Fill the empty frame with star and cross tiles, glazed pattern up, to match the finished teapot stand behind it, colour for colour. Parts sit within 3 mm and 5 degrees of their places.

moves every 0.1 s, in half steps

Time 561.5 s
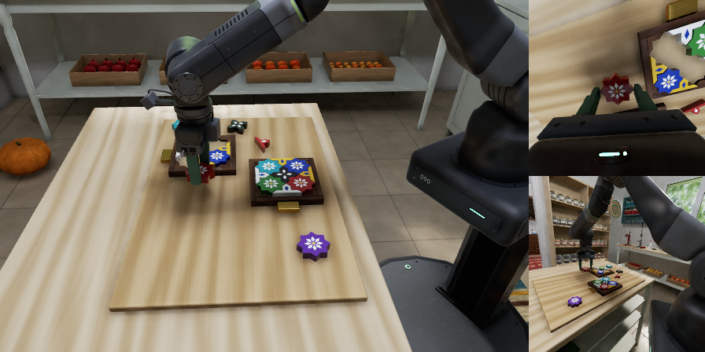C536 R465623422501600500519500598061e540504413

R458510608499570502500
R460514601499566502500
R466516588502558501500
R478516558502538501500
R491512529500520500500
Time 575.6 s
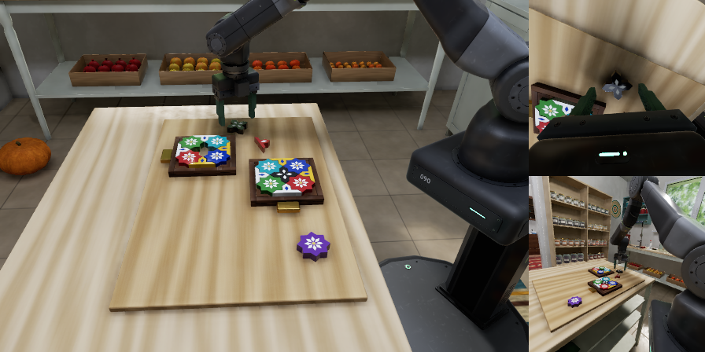C536 R481631489500600500586500551077e541507452

R504520499
R504514499
R503508499
hold
hold
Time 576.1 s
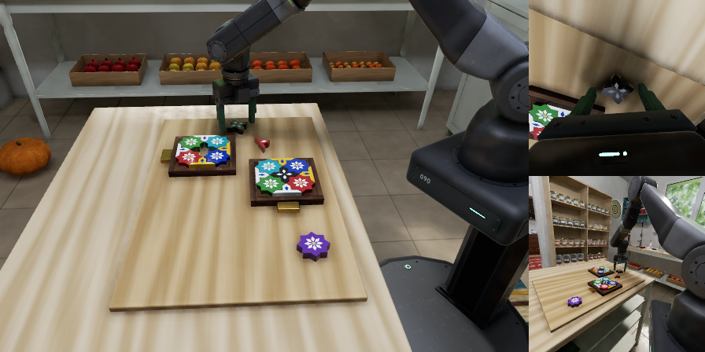C536 R481634489500600500586500551077e540509452

hold
R504500499500500500460
R504500499500500500460
R503500499500500500460
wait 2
R503500499501500503460
R504500499502500501490
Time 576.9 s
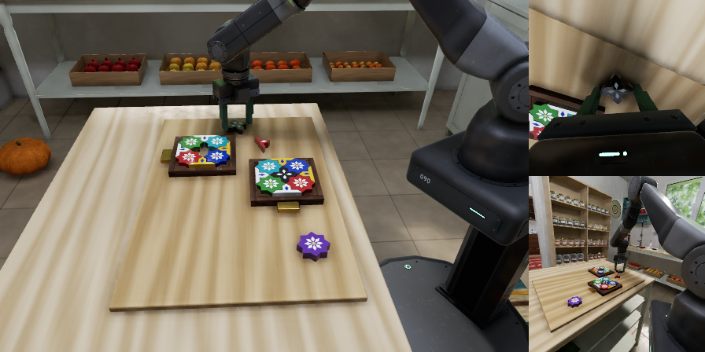C536 R481634488500600500586500551061e540509452

R504500499500500500490
R502500501500500500490
hold
hold
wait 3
R503472499
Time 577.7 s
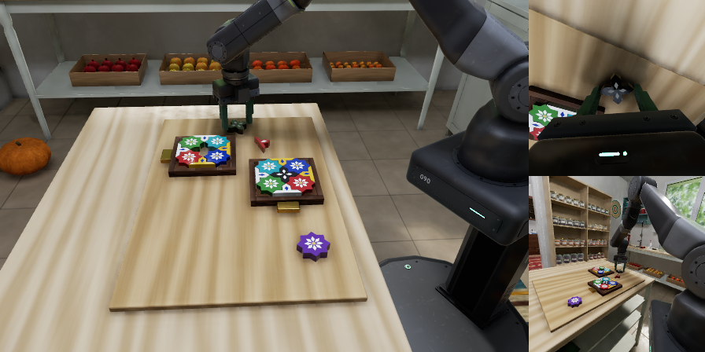C536 R481634489500600500586500551061e540509452

R501446496
R498444487499504502500
R490458472500510500500
R473474444500520500500
R460490419500530500500
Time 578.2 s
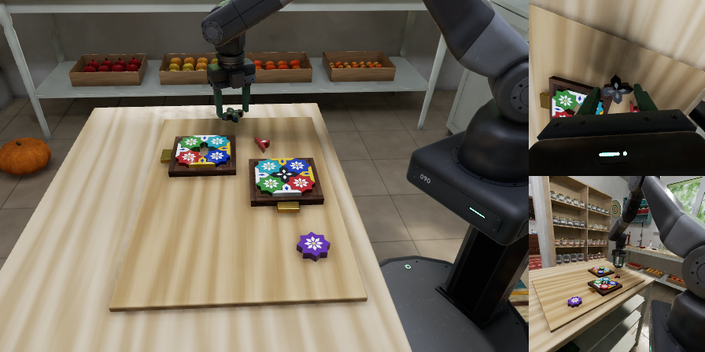C536 R477622482500600500590500544061e543503447

R454502406500536500500
R454508404500536500500
R458514412499534502500
R463518424499530502500
R477516447500520500500
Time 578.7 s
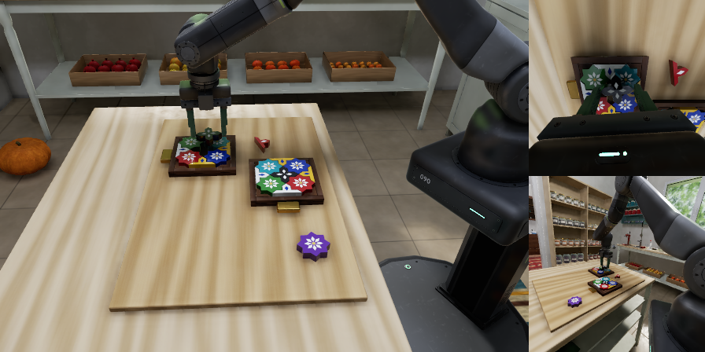C536 R465625458500600501599500513061e537507434

R488512471500512500500
R497506489
hold
hold
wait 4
R502504501499498502500
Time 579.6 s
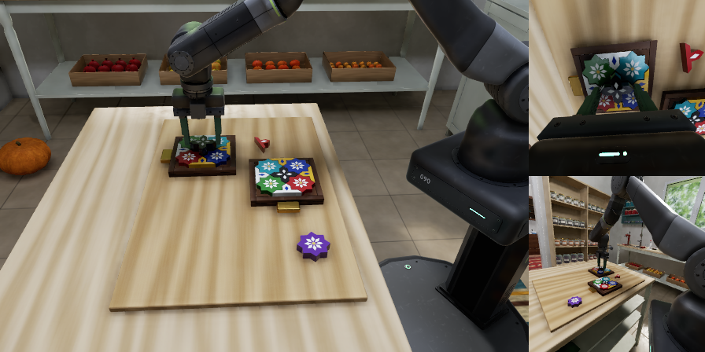C536 R463627454500600501600500508061e536509431

R502508501
R504510499
R504510499
R503510499
R503510499
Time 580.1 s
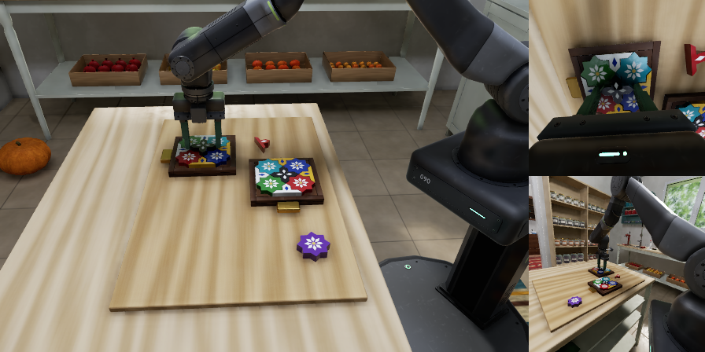C536 R463629454500600500600500508061e535511432

R503508499
R504506499
hold
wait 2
R503500499500500500510
R503500499500500500508
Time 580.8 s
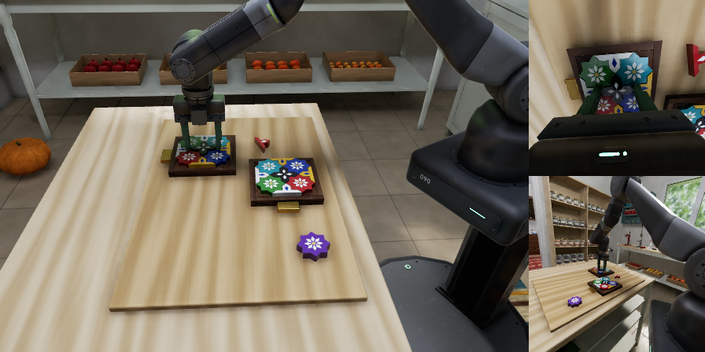C536 R463631454500600500600500508061e534511432

hold
hold
hold
hold
hold
hold
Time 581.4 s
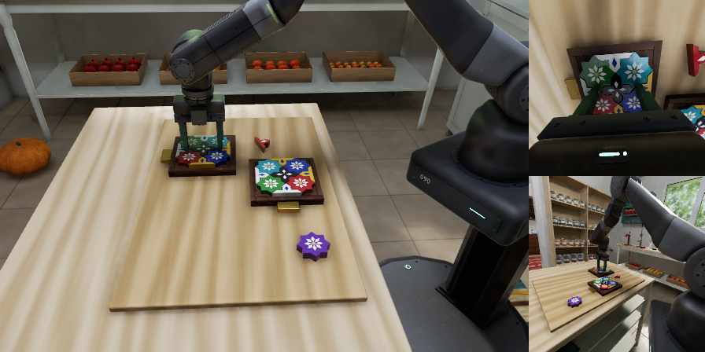C536 R463630454500600500600500508069e534511432

R504486499
R504466501500500500540
R506444502500500500540
R510432503500500500540
R515420505500500500540
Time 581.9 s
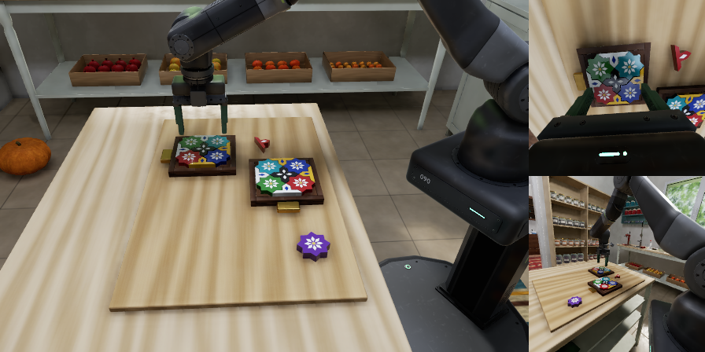C536 R464617455500600500600500509098e539505432

R519418508500500500523
R520430508
R519448508
R511472505
hold
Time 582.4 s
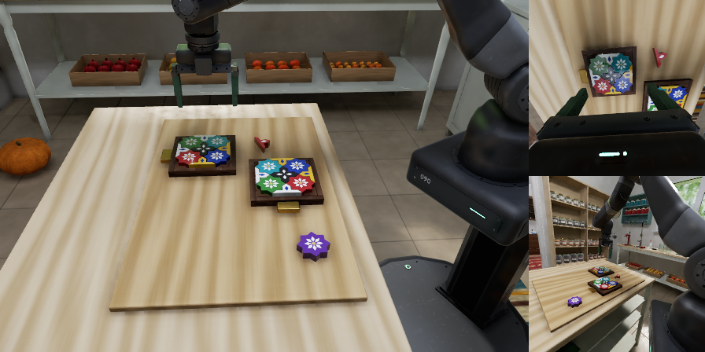C536 R467603457500600500600500509110e547496432

hold
hold
hold
hold
hold
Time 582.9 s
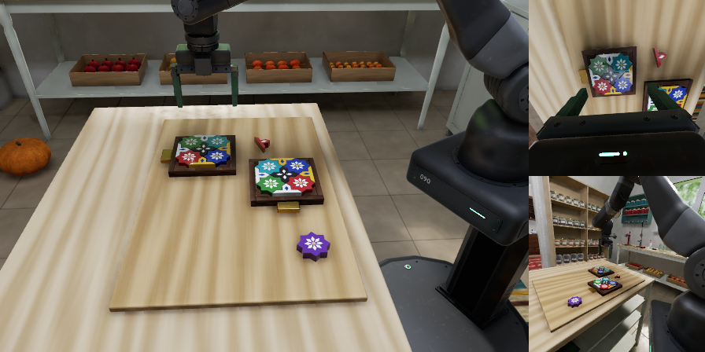C536 R467603457500600500600500509110e547496432

hold
hold
hold
hold
hold
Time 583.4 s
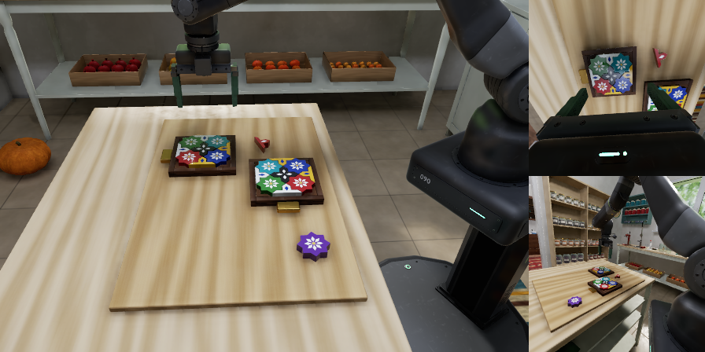C536 R467603457500600500600500509110e547496432

done
